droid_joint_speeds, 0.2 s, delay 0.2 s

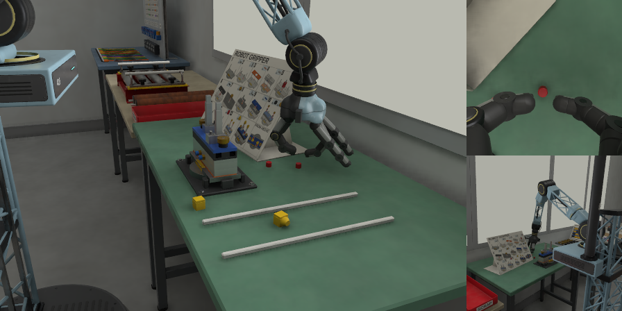R joints -5 52 -20 97 41 36 -9, 767 -76 40, 7 12 -99, 85 -53 -1, 22, tips 0 -24 157, 30 125 157, 0 21 160, -30 123 158. Torso joints 606. Base. Camera 371 -1009 423, 20 91 -36, 98 -21 1

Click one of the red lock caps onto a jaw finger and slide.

[0.07, 0.07, 0.09, 0.00, 0.06, -0.11, -0.08, 0.86, 0.000, 0.000, 0.000, 0.000, 0.000, 0.000, 0.000, 0.000, 0.000, 0.000, 0.000, 0.000, 0.000, 0.000, 0.000, 0.00]
